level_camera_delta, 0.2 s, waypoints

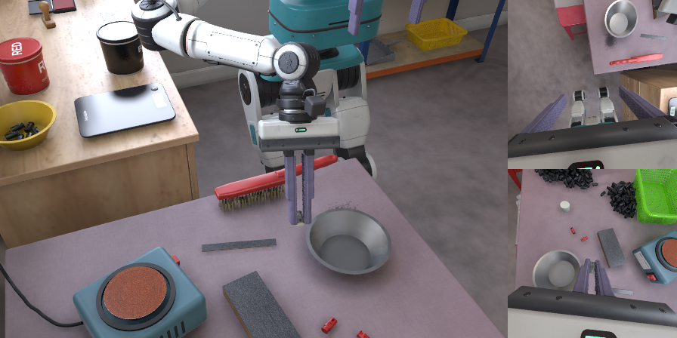R 80 615 566, 4 87 -50, -100 0 -9, 13. L 259 420 904, 0 100 0, -93 0 -36, 128. Camera 764, 0 67 74, 100 0 0

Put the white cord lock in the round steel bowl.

R546510519500500500488 L500500500
